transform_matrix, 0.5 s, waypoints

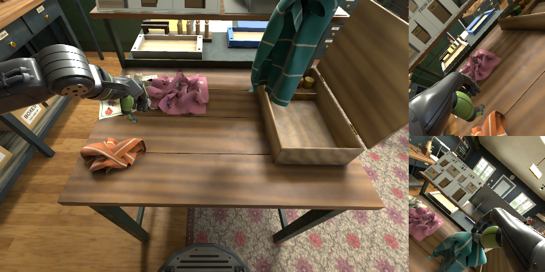R 489 -161 445, 35 7 -93, 92 17 36, 0, tips 16 43 124, 22 55 125, 3 51 124, -13 49 122, -28 50 109. L 468 192 147, 1 0 -100, -96 27 -1, 29, tips 15 -25 124, 21 -69 125, 4 -69 125, -13 -69 122, -27 -71 109. Base. Head 0 52. Camera 98 14 521, 61 -1 -79, 0 -100 1
right matrix: -0.188 0.917 0.353 0.489 0.982 0.173 0.072 -0.161 0.005 0.360 -0.933 0.445; gripper: 0.000; thumb: 0.016 0.043 0.124; index: 0.022 0.055 0.125; middle: 0.003 0.051 0.124; ring: -0.013 0.049 0.122; little: -0.028 0.050 0.109
left matrix: -0.272 -0.962 0.011 0.468 -0.962 0.272 0.004 0.192 -0.006 -0.009 -1.000 0.147; gripper: 0.029; thumb: 0.015 -0.025 0.124; index: 0.021 -0.069 0.125; middle: 0.004 -0.069 0.125; ring: -0.013 -0.069 0.122; little: -0.027 -0.071 0.109
base: 0.000 0.000 0.000
head: -0.001 0.907

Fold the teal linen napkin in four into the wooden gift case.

right matrix: -0.243 0.879 0.411 0.469 0.970 0.222 0.100 -0.096 -0.003 0.423 -0.906 0.464; thumb: 0.019 0.071 0.109; index: 0.020 0.039 0.118; middle: 0.005 0.045 0.121; ring: -0.012 0.049 0.121
left matrix: -0.272 -0.962 0.011 0.468 -0.962 0.272 0.003 0.192 -0.006 -0.009 -1.000 0.147; thumb: 0.015 -0.024 0.124; index: 0.021 -0.069 0.126; middle: 0.004 -0.068 0.125; ring: -0.012 -0.068 0.122
